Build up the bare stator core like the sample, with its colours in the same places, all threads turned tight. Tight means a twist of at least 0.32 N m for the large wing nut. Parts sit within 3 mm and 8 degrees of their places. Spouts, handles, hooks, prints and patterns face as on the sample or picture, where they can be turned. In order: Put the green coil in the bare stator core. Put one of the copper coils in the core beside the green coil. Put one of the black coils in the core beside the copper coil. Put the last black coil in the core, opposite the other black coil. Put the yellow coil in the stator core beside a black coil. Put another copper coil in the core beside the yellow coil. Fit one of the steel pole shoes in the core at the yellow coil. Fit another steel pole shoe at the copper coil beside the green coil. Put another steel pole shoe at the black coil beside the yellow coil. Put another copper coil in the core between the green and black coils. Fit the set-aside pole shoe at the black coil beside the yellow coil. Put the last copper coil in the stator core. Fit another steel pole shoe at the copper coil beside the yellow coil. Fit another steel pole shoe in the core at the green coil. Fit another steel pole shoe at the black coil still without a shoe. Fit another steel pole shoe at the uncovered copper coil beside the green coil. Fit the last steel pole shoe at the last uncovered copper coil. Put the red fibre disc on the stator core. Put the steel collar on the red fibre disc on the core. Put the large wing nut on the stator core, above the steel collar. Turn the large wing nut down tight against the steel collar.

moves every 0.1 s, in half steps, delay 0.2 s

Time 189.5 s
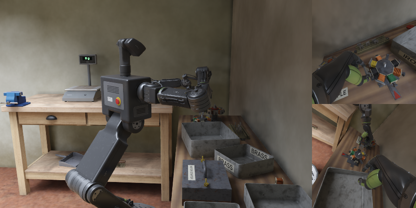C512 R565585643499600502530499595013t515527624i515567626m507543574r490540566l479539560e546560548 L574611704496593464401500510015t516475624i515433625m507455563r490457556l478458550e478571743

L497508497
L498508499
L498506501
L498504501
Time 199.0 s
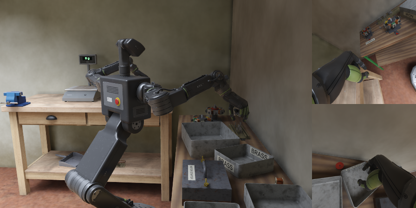C512 R597585559510598518586500449019t515523624i516571626m507543574r490540566l479539560e504560530 L472578749500600500402500483000t515464624i516442625m506457575r490460566l479461559e378557757

R523518443501536496500e509498502 L474528516499498502500
R525520444501536496500e513498502 L492518509499498502500
R525520444501536498500
R523520443501536496500
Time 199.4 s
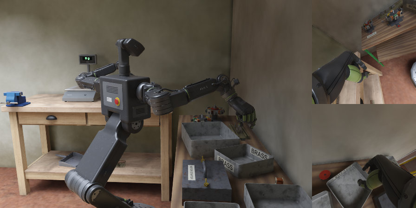C512 R602589546517597516569500427019t515523624i516571626m507543574r490540566l479539560e506559530 L459584755500600500402500479000t515464624i516442625m506457575r490460566l479461559e365562747

R522522441501536496500
R523524443499536496500
R521524446499536496500
R522528448499536496500
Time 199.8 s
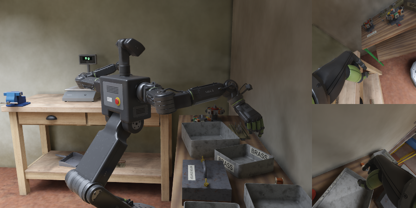C512 R607594532523596513546501411019t515523624i516571626m507543574r490540566l479539560e510559531 L459585755500600500402500478000t515464624i516442625m506457575r490460566l479461559e364562746

R522530448500536494500
R522532448498536494500 L501500502
R520536448499536496500
R520544450499536496500
